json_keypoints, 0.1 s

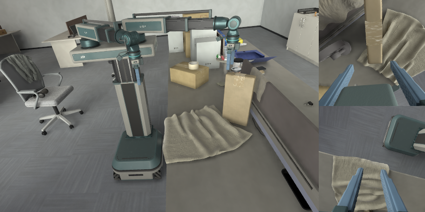R 449 221 400, 0 0 -100, -98 -18 0, 37. L 313 762 400, -1 0 -100, 87 -49 -1, 80. Camera 1442 432 848, -84 -9 -53, -5 99 -10
{"right": {"points": [448.4, 221.4, 520.5, 476.8, 226.2, 400.6, 420.7, 216.1, 400.4]}, "left": {"points": [314.0, 762.8, 519.7, 356.6, 738.0, 399.4, 269.3, 786.8, 400.1]}}

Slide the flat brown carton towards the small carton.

{"right": {"points": [448.3, 221.4, 520.3, 476.8, 226.2, 400.4, 420.6, 216.0, 400.2]}, "left": {"points": [334.9, 794.0, 519.6, 377.1, 768.7, 399.2, 291.1, 819.7, 399.9]}}
